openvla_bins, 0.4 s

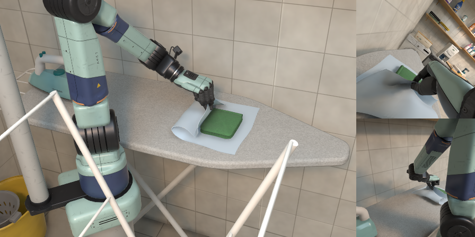R 95 -38 1366, 34 84 43, 86 -8 -51, 0, tips 14 42 125, 17 52 126, 7 45 63, -10 43 56, -22 42 51. Camera 1699, -3 -82 -58

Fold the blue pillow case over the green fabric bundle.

151 127 115 126 131 123 0 128 128 128 128 128 128 128 128 128 128 128 128 128 128 128
